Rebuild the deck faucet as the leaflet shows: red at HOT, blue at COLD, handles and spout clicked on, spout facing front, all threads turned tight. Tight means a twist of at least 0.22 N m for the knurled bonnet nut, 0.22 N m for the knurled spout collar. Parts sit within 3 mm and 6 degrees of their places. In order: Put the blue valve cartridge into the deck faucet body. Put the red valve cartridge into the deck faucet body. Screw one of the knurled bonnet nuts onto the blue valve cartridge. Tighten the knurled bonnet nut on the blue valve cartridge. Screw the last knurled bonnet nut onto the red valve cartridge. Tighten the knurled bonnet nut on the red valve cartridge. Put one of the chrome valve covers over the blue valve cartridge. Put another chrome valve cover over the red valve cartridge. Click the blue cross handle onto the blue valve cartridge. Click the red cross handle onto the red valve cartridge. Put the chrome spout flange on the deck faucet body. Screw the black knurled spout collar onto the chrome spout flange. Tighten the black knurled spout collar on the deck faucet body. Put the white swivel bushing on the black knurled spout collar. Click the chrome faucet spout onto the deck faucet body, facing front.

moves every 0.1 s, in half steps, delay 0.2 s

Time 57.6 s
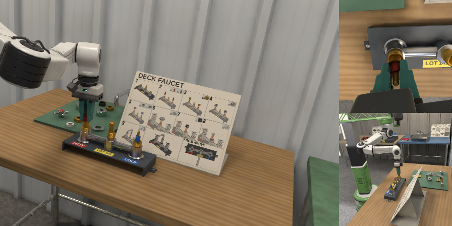C521 R443623527501600501598500480016e423556443

R500512500
R500510500
R500510500
R500510500
R500508500500500500514
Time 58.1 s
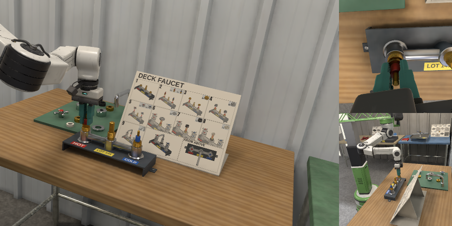C521 R443626527501600501598500480016e423558443

R500504500
hold
hold
hold
hold
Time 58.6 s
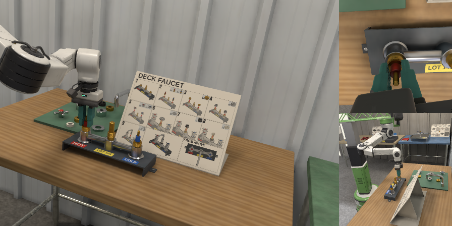C521 R443628527500600501598500480025e422559444

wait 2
R501488513502498500500
R504476529500496500518
R503480560500484500500
R502494586500472500500
R493508605500462500500
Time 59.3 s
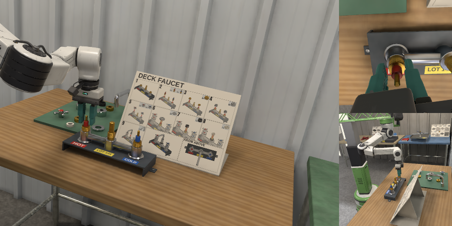C521 R443625530500600502598500482030e424558446

R484516611498458500500
R472524611498454500500e548508607
R461528606500452500500e538510607
R450532598500456500500e527514600
R444532588500460500500
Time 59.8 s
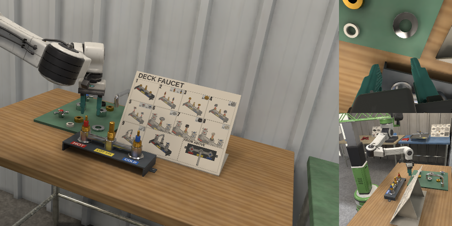C521 R440628556500600500599500515048e438559471

R448530571500468498500
R454528553502478498500
R466524535502488500500
R477518522
R490510510
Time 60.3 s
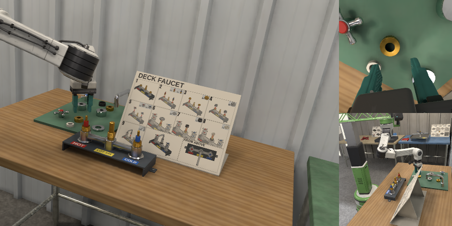C521 R427636577500600500589500546048e442564494

hold
hold
hold
R502514500
R502528500
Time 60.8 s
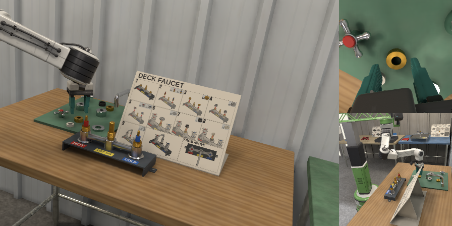C521 R424639580500600500588500548048e442566497

R500536500
R500532500
R500528500
R500520500
hold
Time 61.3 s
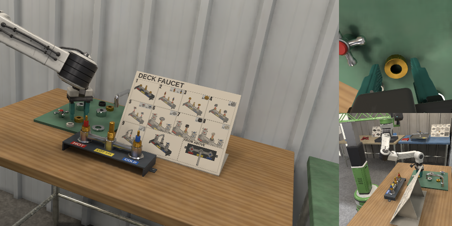C521 R424646580500600500588500548048e441570497

R500502500
hold
R500500500500500500460
R500500500500500500460
R500500500500500500460
hold
R500498500500500500460
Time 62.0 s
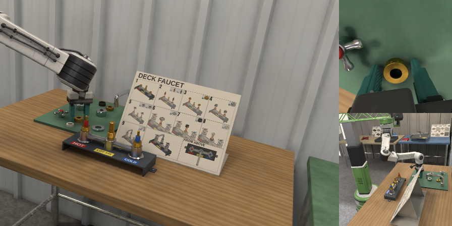C521 R424648581500600501588500548047e440571497

R500498498500500500490
R500498498500500500490
R500500500500500500490
hold
hold
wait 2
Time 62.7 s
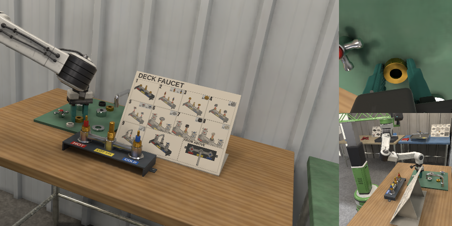C521 R424648581500600501588500548036e440571497

hold
R503476495
R511452486500498500500
R534434465500488500500
R556430442500474500500
R570430425500458500500e509418422
R576436416498444500500
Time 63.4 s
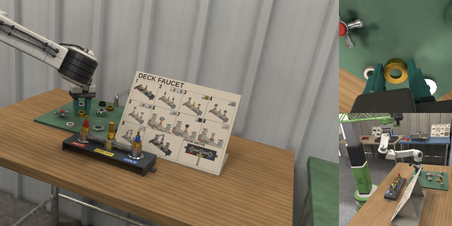C521 R429638575500600501585500553036e442566493

R580442413498436500500
R580448413500434500500
R581452411500432500500
R581456411500430500500
R580460413500430500500
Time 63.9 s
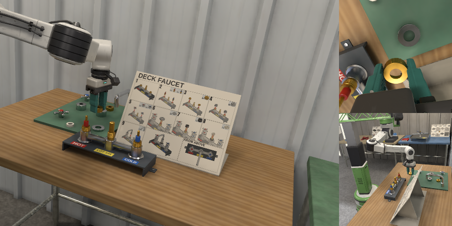C521 R450622553500600501546500589036e441546472

R580466413498430500500
R580470413498432500500
R578474415500434500500e478472462
R580480413500436500500e480480469
R580488415500440498500e486490479
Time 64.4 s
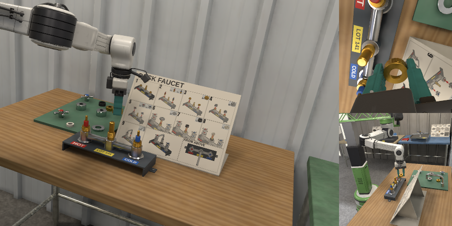C521 R471613531499600500485500599036e435535457

R572504424500452498500
R559518435500466498500
R536544459498482500500
R516556481
R505554495
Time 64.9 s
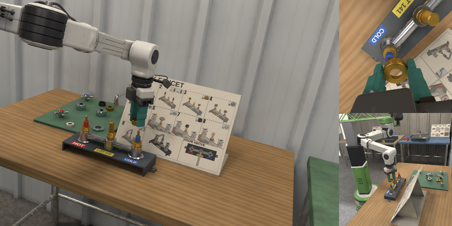C521 R490614511500600501445499584036e431534451

R500542498
R500522500
hold
hold
hold
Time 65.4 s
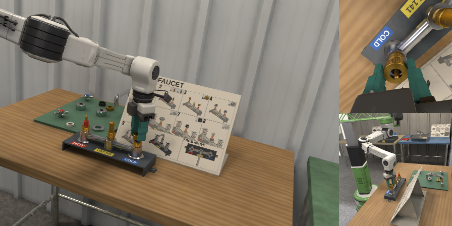C521 R491625510500600500445500583036e432541452

hold
R500500500
R500502500
R500504500502500500500
R500508500
R498510500e500500500
R498512500
R500510500
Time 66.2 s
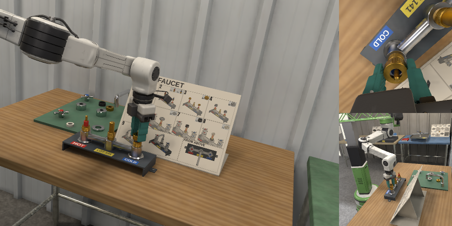C521 R491626510500600500445499583036e432542452

R500510500
R500510500
R500508500
hold
hold
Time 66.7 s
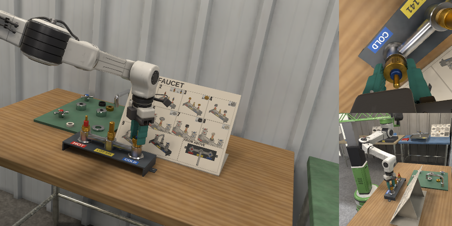C521 R491629510500600501444499583036e432543452

R500502498498546500500
R498502498500592500500e498506498
R498502500500614500500
R498502500500616500500
R500502500500616500500e497510497
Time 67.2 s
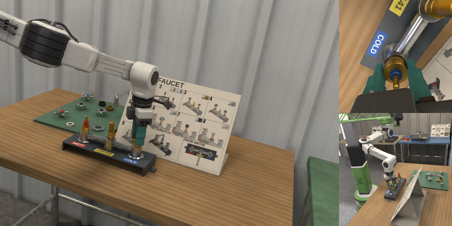C521 R491629510500600501473499596036e432544452

R500502500500614502500
R500502500500614502500
R500502500500616500500e498514500
R500502500500616500500
R500502500500616500500e498512500
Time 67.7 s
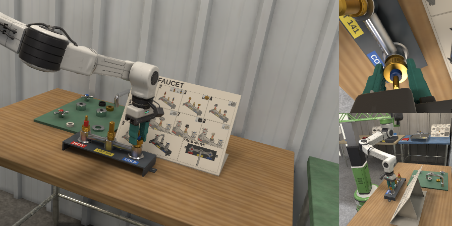C521 R491629510500600501569499572036e431547452

R500502500500616500500
R500502500500614500500e500514502
R500502500500614500500
R500502500500614500500
R500502498500616500500e498518502
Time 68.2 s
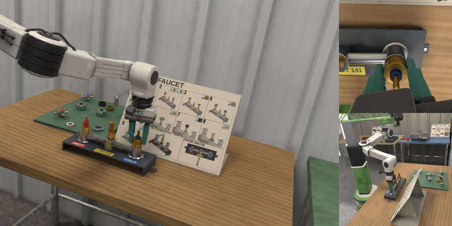C521 R491629510501600500597499476036e430551451

R500502498502616500500
R500502498502616500500e498518502
R500502498500614500500
R500502500500614500500
R500502498502616500500e496522501
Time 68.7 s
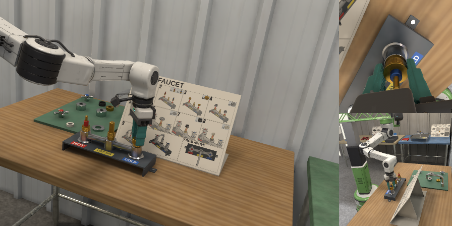C521 R491629510500600499528499404036e429555451

R500502498502616500500
R500502498500616500500
R500502498500616500500e493524503
R500502498500614500500
R500502498500614500500e491526502
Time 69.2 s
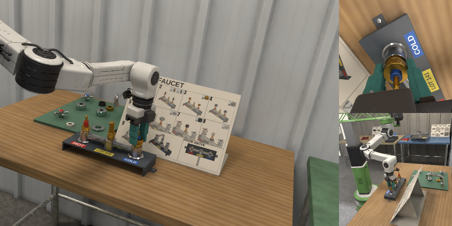C521 R491629510500600499431499428036e428562452

R500502498500608500510
R500502498500570500507
hold
hold
R500502500500500500500
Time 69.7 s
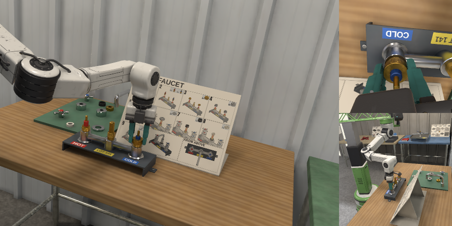C521 R491629510499600500401499510036e426568453

hold
R500498500500492500500
R500498500500458500500e501484494
R500498500500420498500
R500498500500398500500e506472493
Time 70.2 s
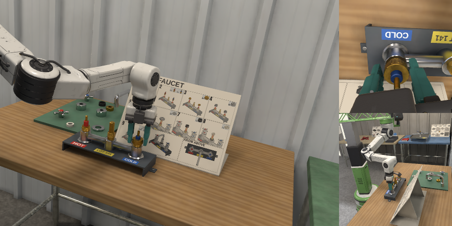C521 R491630510499600500401499510043e426568453

R498500502500394500500
R500498500500394500500e507472495
R500498500500396500500
R502496500500396500500
R500498502500394500500e506476499
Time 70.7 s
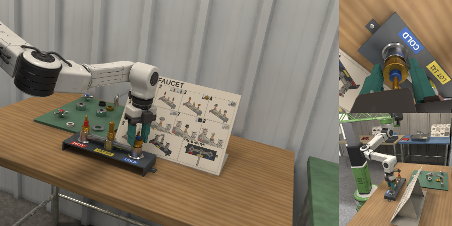C521 R491630510500600500427500431043e428562452

R500498500500394500500
R500498500500394500500
R500500500500394500500e504480499
R500500500500396500500
R498500498500396500500
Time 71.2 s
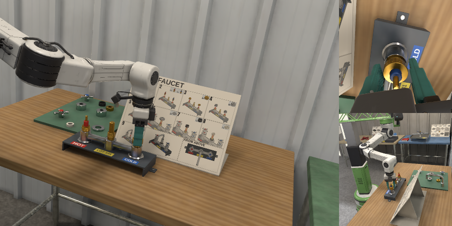C521 R491629510500600500515500401043e429556451

R500498500500394500500e504484501
R500498500500394500500
R500500500500394500500e504482501
R500500500500396500500
R500498500500396500500
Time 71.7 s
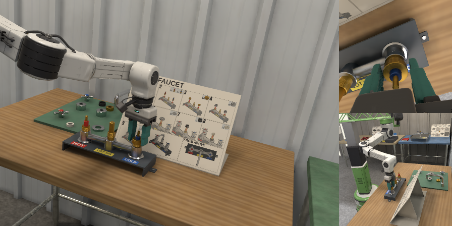C521 R491629510500600500590500456043e430552451

R498500500500394500500e505484503
R500500500500394500500
R500498500500394498500
R500500500500394500500e503488503
R500500500500396500500
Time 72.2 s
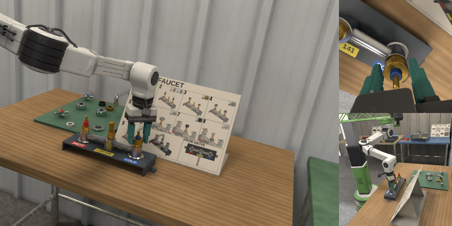C521 R491629510500600500588500548043e431548452

R500500502500396500500
R498498500500394500500e503488503
R500498500500402500500
R500500500500438498500
R500500498500476500500
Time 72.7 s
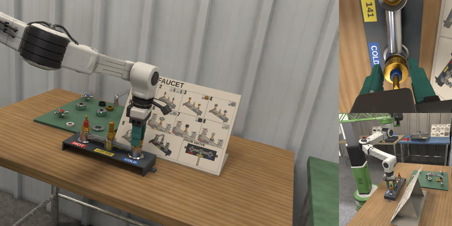C521 R491629510500600500511500599043e432545452

R500500498500496500500
R500498500500500500460
R498500500500500500460
R500500500500500500460
R500500500500500500460
